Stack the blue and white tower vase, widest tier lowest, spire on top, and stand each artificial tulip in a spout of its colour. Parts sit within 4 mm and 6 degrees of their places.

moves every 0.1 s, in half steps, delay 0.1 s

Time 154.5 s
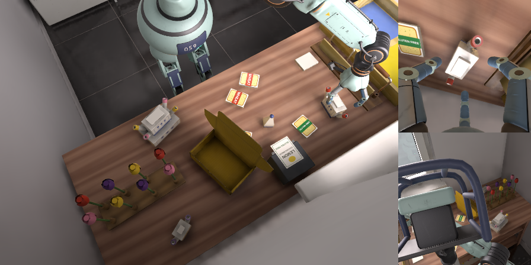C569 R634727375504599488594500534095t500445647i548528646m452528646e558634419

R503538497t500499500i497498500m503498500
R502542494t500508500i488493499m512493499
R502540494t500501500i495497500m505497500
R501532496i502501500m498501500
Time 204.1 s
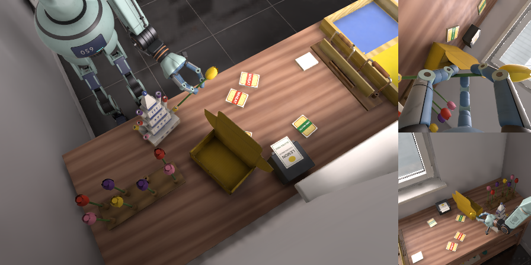C569 R493699371568543440533410471017t500477646i520510647m497502642e420591422

R491510495501498498500
R487512494
R487512494501500498500
R487516496
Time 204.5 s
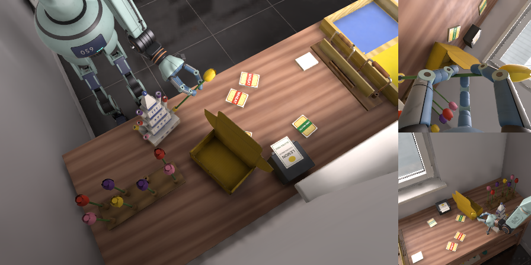C569 R491701369569543441532410471017t500477646i520510647m497502642e420592420

R484522497
R481526494
R479526493
R481524494
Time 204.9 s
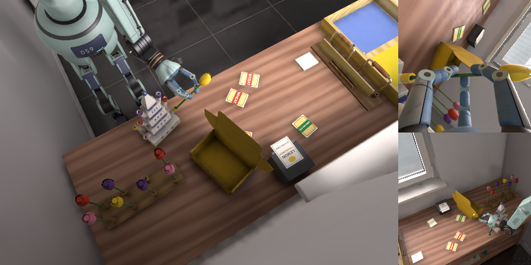C569 R487706368569543441532410471017t500477646i521510647m497502642e421596417

R483522494
R489514496
R492508498
hold
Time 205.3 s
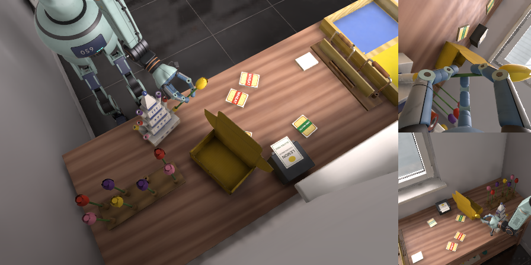C569 R484709367569543441532410471017t500477646i521510647m497502642e421598414

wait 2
Rm497501500
hold
Rm497502500
Rm498502500
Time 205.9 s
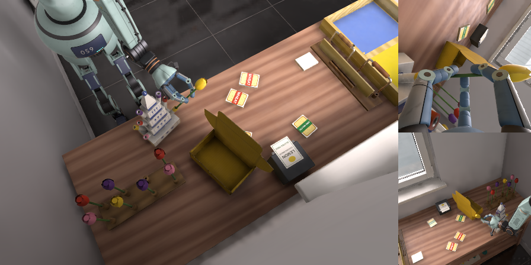C569 R484709367569543441532410471018t500477646i520510647m494503643e421598414

Rm498502500
Rm498502500
Rm497502500
Rm496502501
